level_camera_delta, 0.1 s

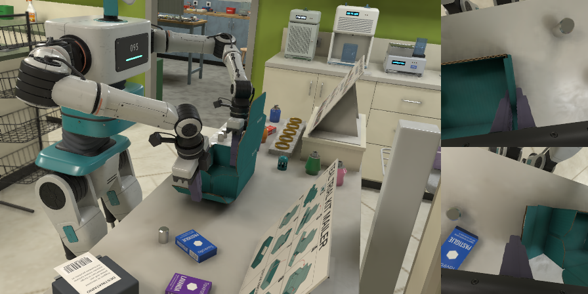R -23 534 939, 12 93 35, 29 -37 88, 0. L 94 586 1293, -1 100 -5, 32 5 95, 9. Base. Camera 1415, 3 38 92, 100 -8 0

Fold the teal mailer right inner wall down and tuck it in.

R505490515500500500500 L498504497505500499497 B500500500
